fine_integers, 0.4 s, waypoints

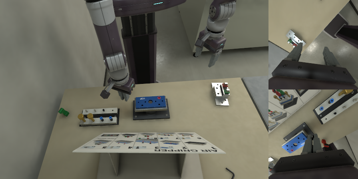R 448 -133 136, 0 0 -100, -51 -86 0, 8. L 343 248 191, 1 0 -100, -92 -39 -1, 72. Base. Camera 837 -75 719, -59 -2 -81, 11 99 -10
44773,-13264,13621,30239,-8362,-2,831,34340,24815,19091,-26209,17270,-123,7178,0,0,0

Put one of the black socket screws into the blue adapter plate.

45562,-4666,13501,31342,-1131,-38,0,34378,24822,19005,-26209,17270,-124,7178,-2,-5,5
